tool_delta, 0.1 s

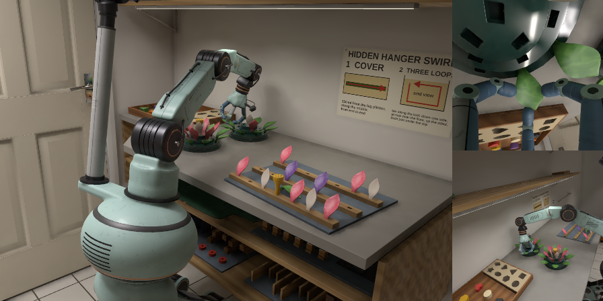R 18 449 1735, -36 93 5, -89 -32 -33, 39, tips 0 -26 132, 24 16 132, -24 14 133. Base. Camera 499, 1 32 95, 100 -2 0

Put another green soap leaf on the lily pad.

R500500500500500500497t500501500i499500500m501500500 B500500500
